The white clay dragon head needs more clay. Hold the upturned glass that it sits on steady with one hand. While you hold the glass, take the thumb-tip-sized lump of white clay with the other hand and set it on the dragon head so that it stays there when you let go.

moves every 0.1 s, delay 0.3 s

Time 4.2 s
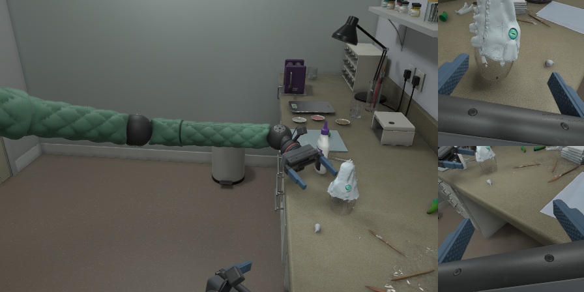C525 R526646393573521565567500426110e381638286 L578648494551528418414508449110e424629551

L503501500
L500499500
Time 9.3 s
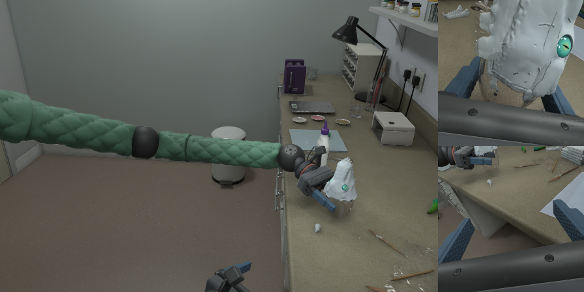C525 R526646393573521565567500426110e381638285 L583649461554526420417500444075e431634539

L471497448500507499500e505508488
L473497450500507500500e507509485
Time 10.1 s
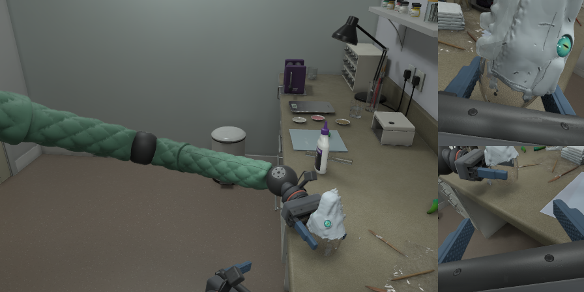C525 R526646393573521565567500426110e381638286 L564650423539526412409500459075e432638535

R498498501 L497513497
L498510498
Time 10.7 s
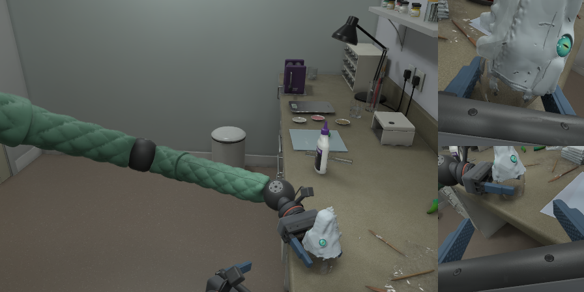C525 R526646393573521565567500426110e381638286 L561657419538526411408500460075e431642532

L499498500
hold
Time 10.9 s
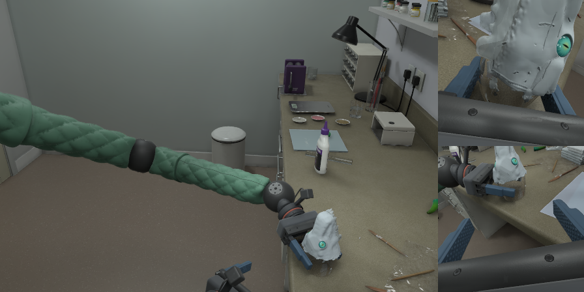C525 R526646393573521565567500426110e381638286 L561658419538526411408500460075e430643532

L499499500500500500519
hold
L499498500
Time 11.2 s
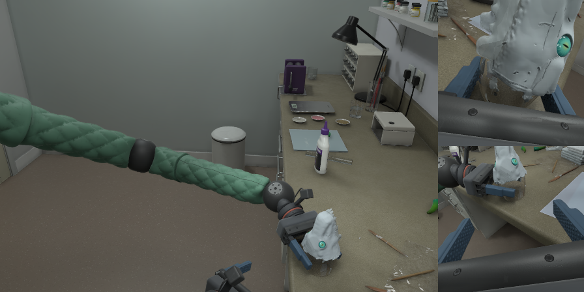C525 R526646393573521565567500426110e381638286 L561658419538526411408500460075e431643532

hold
hold
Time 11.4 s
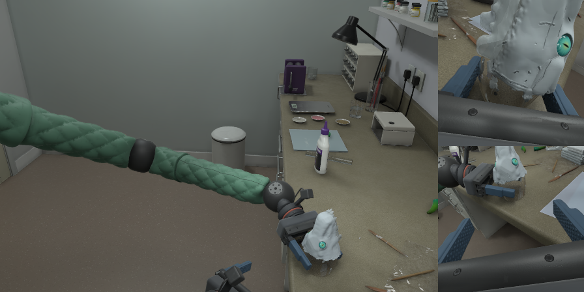C525 R526646394573521565567500426110e381638286 L561658419538526411408500460094e431643532

L497497504
L494495510
L490492520
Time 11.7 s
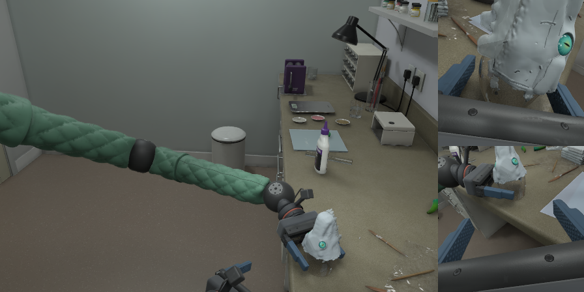C525 R526646394573521565567500426110e381638286 L561658419538526411408500460094e431643532

L486490528
L484487538501502499500
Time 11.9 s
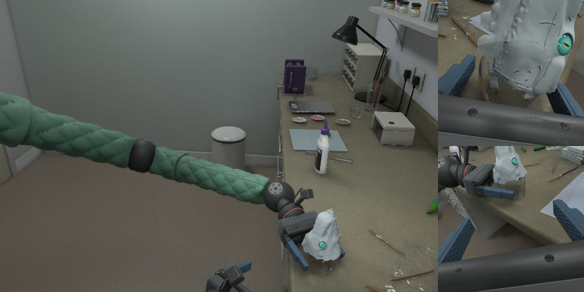C525 R526646393573521565567500426110e381638286 L561658420538526411408500460094e430642534

L484487542502505500500
L493491538505509500500
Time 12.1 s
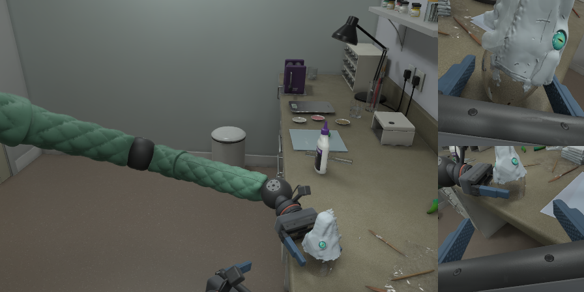C525 R526646394573521565567500426110e381638286 L559656425538526411408500460094e427640539

L503496528507513500460
L510499521509516500460
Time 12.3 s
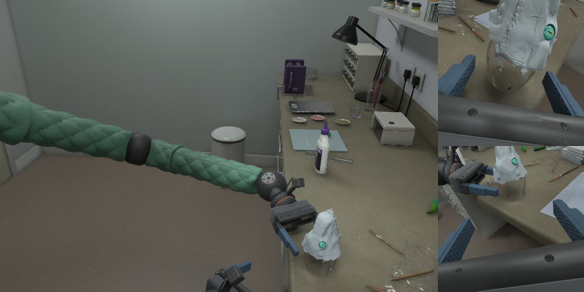C525 R526646394573521565567500426110e381638286 L556654433537526411408501462094e423638545

L511500519509516501460
R501499503 L510499519509516501460
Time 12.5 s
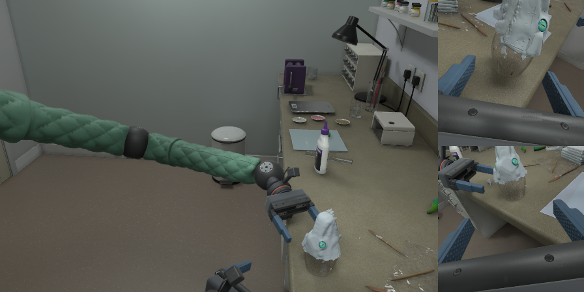C525 R525646393573521565567500426110e381638286 L555653440531530410405502469094e425635545

R506499508 L509499520509516500479
R514502516 L510499520510516500500
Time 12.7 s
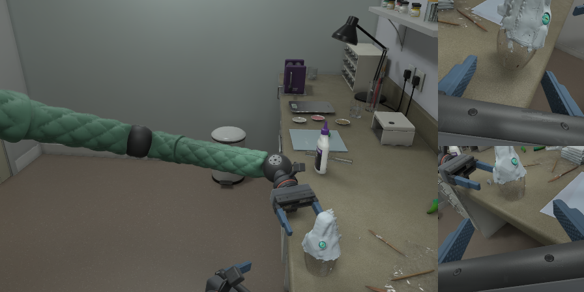C525 R526646393573521565567500426110e381638286 L558653444520536409402503480068e430633541

R521505523 L510500520510516500500
R529508529500500500500 L510499519509516501500
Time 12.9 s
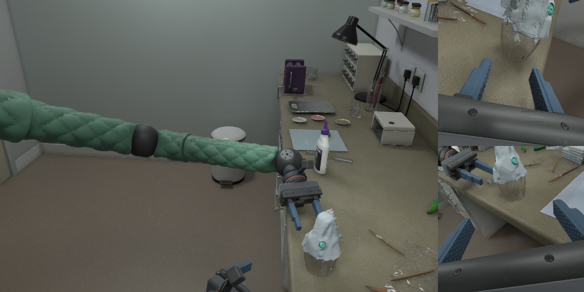C525 R527647394573521565567500426110e382637287 L560654449509541409400503491054e435630537

R533509533 L510499519509515501500
R532507531 L509498517508514500500
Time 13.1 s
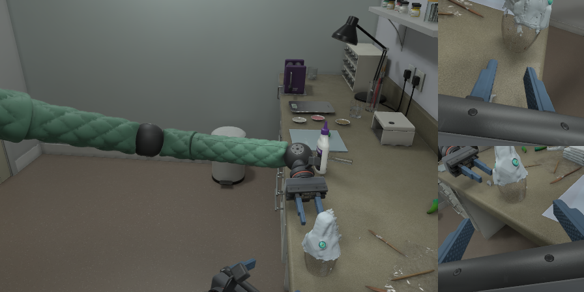C525 R531648398573521566567500426110e386636293 L562654453499547412400504503037e441627532

R526505526 L506498515507512500500
R518503519 L503497510506508500500
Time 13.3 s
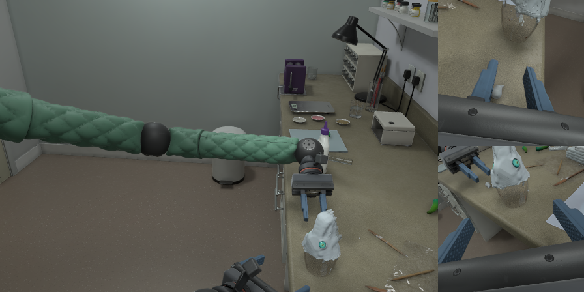C525 R538650404572521566567500426110e392634302 L565654457489552415401502515037e447624525

R510501512 L501497506504505500500
R503499505 L499498503
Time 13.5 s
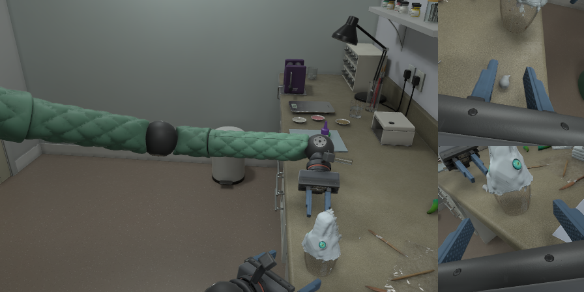C525 R545652410572521566567500426110e396635311 L567655461481556420403501524037e452620519

hold
R498497499
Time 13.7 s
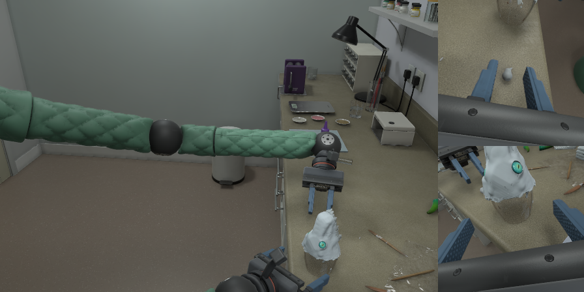C525 R548653414572521566567500426110e397636317 L568655462477559423404500529037e454618517

hold
R498497500500500500484
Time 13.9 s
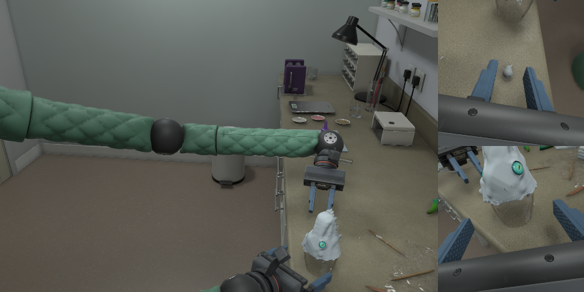C525 R549654415572521566567500426110e397636318 L568654463476560424405500530037e454618516

R501498502 L498501498
R506499506 L497505497
R513501512 L496509495
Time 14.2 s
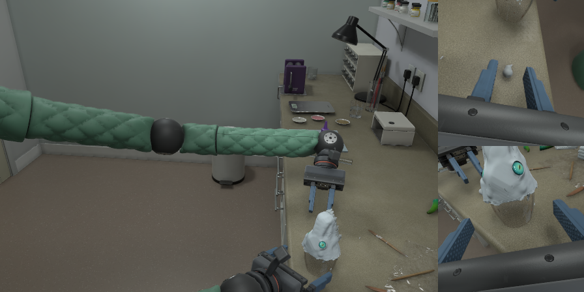C525 R549654415572521566567500426110e397636318 L568655463476560424405500530037e454618516

R517502517 L496511494501500499500
R518503517 L497511493
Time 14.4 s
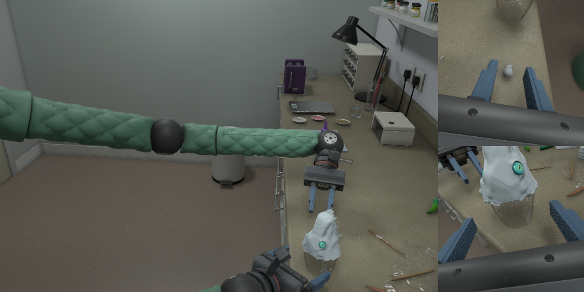C525 R550654415572521566567500426094e398636321 L568655463476560424405500530037e454618516

R515502514 L497511493
R509500510 L496509494
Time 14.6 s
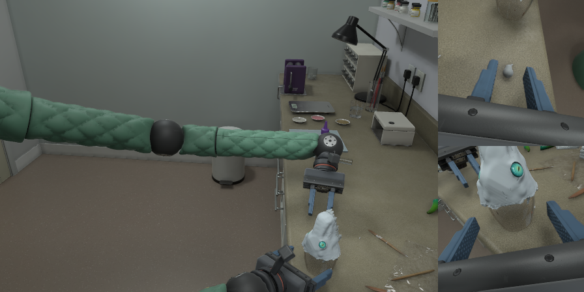C525 R554655418572521566567500426094e400636329 L568658462476560424405500530037e454620516

R504499505 L496506496500501500500
L497502498
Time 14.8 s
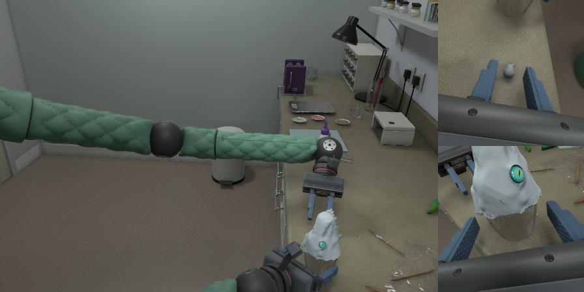C525 R558656422572521566568500426094e401636337 L568661460476560424405500530037e454621515

hold
hold
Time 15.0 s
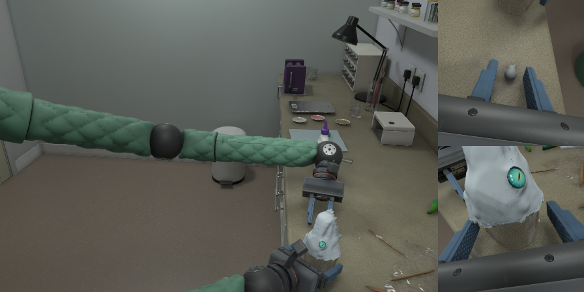C525 R560657424572521566568500426094e402635340 L567663459476560424405500531037e454622515

R498495500500501499477
hold
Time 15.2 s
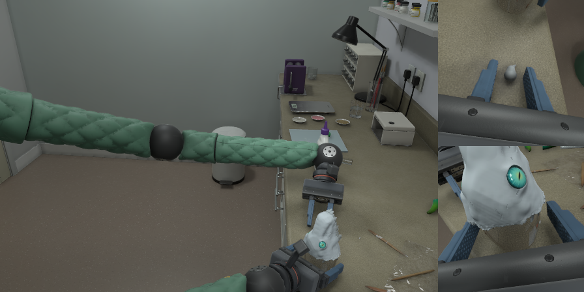C525 R561657424572521566567500426094e402635341 L567664459475560424405500531037e454622514

hold
hold
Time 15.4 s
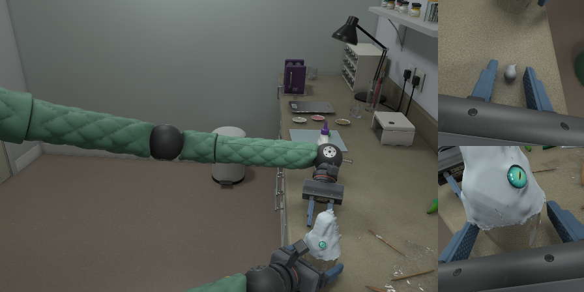C525 R561657424572521566567500426094e402635341 L567664459475560424405500531037e454622514

L498498499500499500477
Le508496488
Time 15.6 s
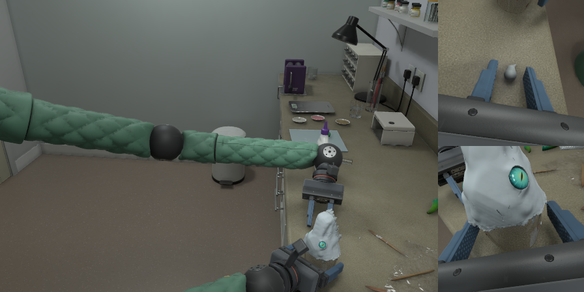C525 R561657424573520566567500426076e402636341 L567664459475560424405500531037e454622514

R497496498500500500495
L498497501
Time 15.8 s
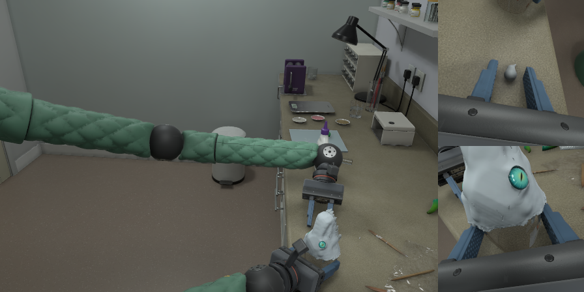C525 R561657424573520566567500426074e402636341 L567664459475560424405500531037e454622514

L498497500500500499497
hold
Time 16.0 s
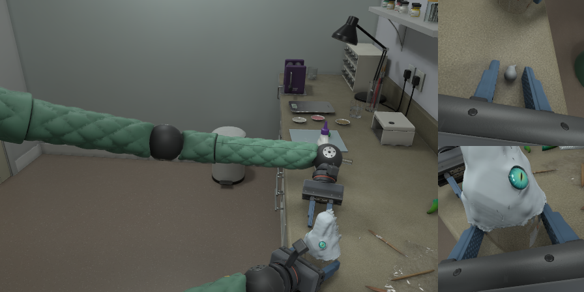C525 R561657424573520566567500426074e402636341 L567664458475560424405500531015e454621515

L498498500
hold
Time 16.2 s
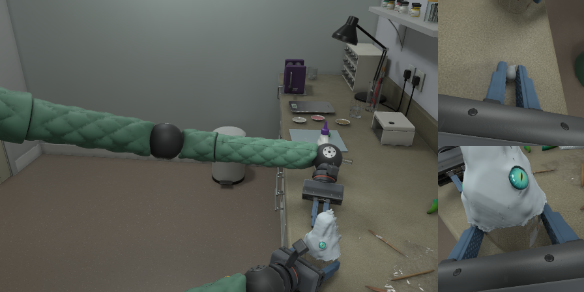C525 R561657424573520566567500426074e402636341 L567664459476560424405500531013e454621515

hold
L498492500
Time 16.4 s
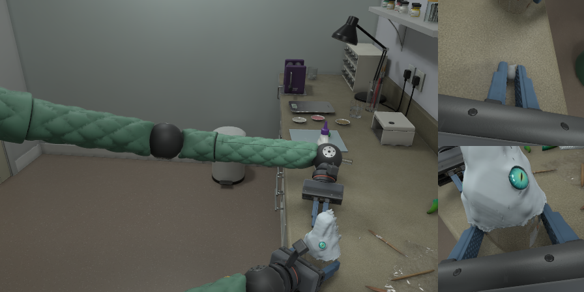C525 R561657424573520566567500426074e402636341 L567664459476560424405501531012e453621515

L498485499
L497473496
L496463491
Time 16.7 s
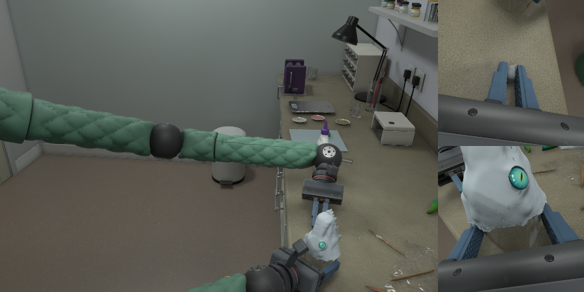C525 R561657424573520566567500426074e402636341 L567663459476560424405501531012e453621516

L495453486500500500500
L494448481
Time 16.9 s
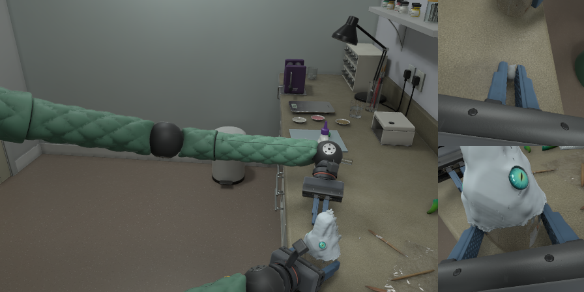C525 R561657424573520566567500426074e402636341 L567659458476560424405501531012e453620517

L493445478
L493447477e511485490
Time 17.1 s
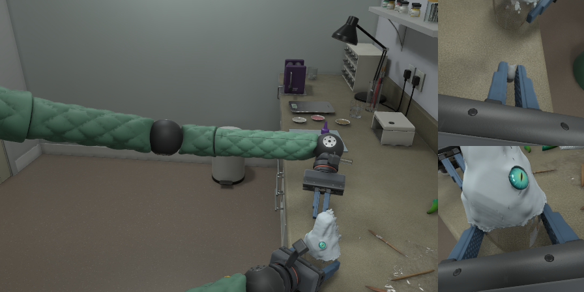C525 R561657424573520566567500426074e402636341 L566650455476561424405500531012e453618518

L492447475
L491449472
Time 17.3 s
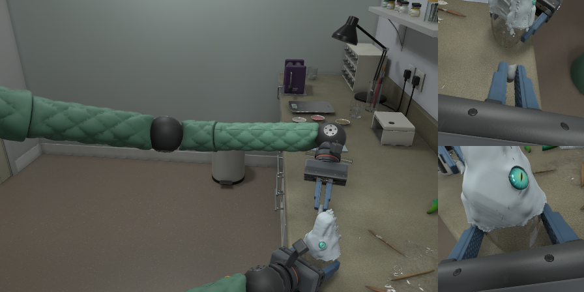C525 R561657424573520566567500426074e402636341 L565639451476561424405500531012e454616519

L489461463
L488472455
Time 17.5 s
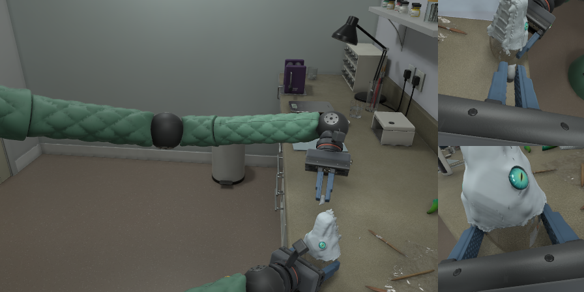C525 R561657424573520566567500426074e402636341 L564629446476561424405500531012e455612520

L487487453
L488495459
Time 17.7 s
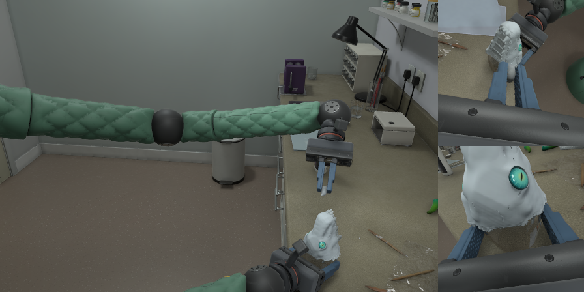C525 R561657424573520566567500426074e402636341 L562620439476561424405500531012e456611518

L491501470
L494501482
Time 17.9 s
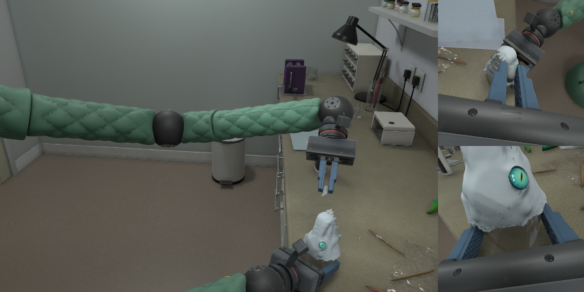C525 R561657424573520566567500426074e402636341 L560617430476561424405500531012e457612516

L496499493
L498498498
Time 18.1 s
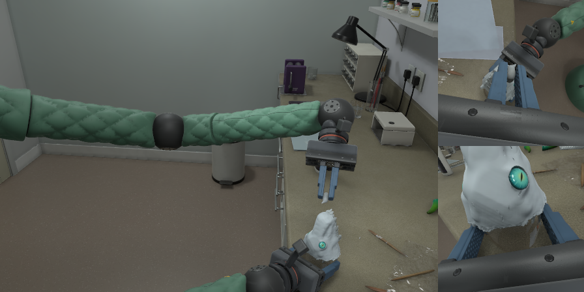C525 R561657424573520566567500426074e402636341 L558618423476561424405500531012e457613513

R497496499 L499498500
hold
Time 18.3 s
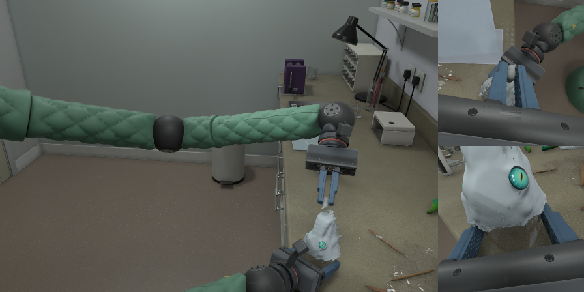C525 R561657424573520566567500426074e402636341 L557618421476561424405500531012e457614513

hold
L498498500
L498499500
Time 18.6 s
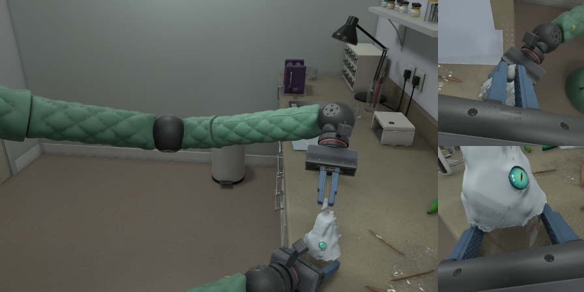C525 R561657424573520566567500426074e402636341 L557618421476560424405500531012e457614513

L499502500
L499506500
L499508500
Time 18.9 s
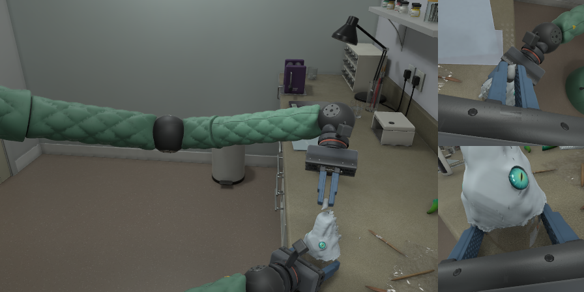C525 R561657424573520566567500426074e402636341 L557618421476560424405500531012e457614513

L499508501
L499506500e504500492
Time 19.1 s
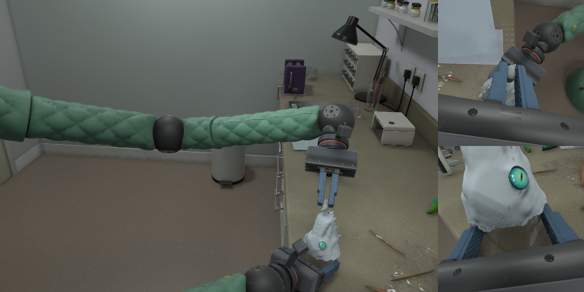C525 R561657424573520566567500426074e402636341 L557620421476560424405500531012e457614513

L498504500
L498502500
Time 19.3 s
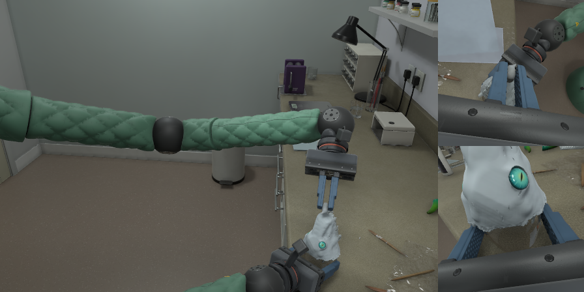C525 R561657424573520566567500426074e402636341 L557622421476560424405500531012e457615513

hold
hold
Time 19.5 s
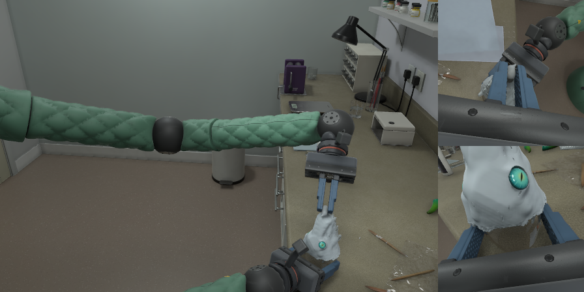C525 R561657424573520566567500426074e402636341 L557624421476560424405500531012e457615513

hold
hold
